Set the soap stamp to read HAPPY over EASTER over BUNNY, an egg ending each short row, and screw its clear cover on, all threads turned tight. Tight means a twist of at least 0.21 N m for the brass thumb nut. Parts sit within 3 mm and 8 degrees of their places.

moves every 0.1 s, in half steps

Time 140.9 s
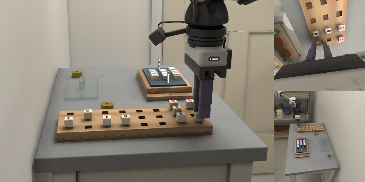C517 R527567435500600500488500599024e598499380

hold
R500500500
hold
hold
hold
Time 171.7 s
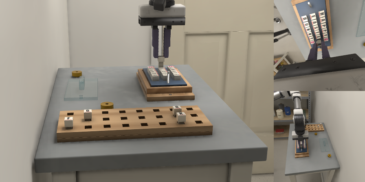C517 R512559516500600500401500488015e534480431

R500526500
R500522498
R500518500
R500516500
R500510500
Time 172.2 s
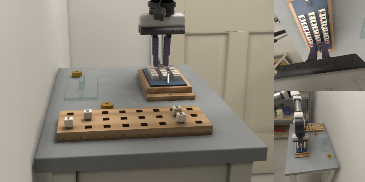C517 R512564516500600500401500488015e533483431

hold
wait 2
R500500500500500500510
R500500500500500500509
hold
hold
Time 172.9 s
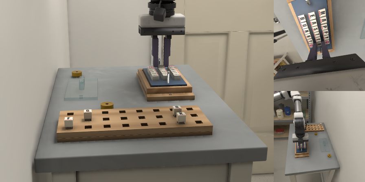C517 R511564516500600500401500488021e533483431

hold
hold
R504488500
R504458500
R486440493500500500507
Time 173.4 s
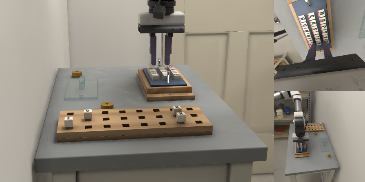C517 R511561516500600500401500488024e534481431

R437458476
R391488460
R370502451500500498500
R370502451
R372502451500502500500
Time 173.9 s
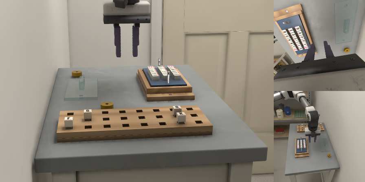C517 R487555507501600500401501488030e533484430

R378510453
R391524460
R417538471
R453544484498502502500
R482540493
